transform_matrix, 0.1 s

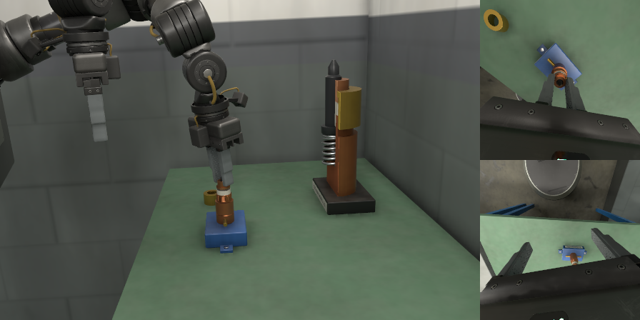R 297 0 1101, 0 0 -100, 0 100 0, 110. L 513 20 973, 12 4 -99, 31 -95 0, 21. Base. Camera 293 -768 1246, 30 91 -28, 95 -32 -5
right matrix: -1.000 0.000 0.000 0.297 0.000 1.000 0.000 0.000 0.000 0.000 -1.000 1.101; gripper: 0.110
left matrix: 0.943 0.310 0.121 0.513 0.308 -0.951 0.036 0.020 0.126 0.003 -0.992 0.973; gripper: 0.021
base: 0.000 0.000 0.000

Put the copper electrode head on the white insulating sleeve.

right matrix: -1.000 0.000 0.000 0.297 0.000 1.000 0.000 0.001 0.000 0.000 -1.000 1.101
left matrix: 0.943 0.310 0.122 0.513 0.308 -0.951 0.036 0.020 0.127 0.004 -0.992 0.971; gripper: 0.000
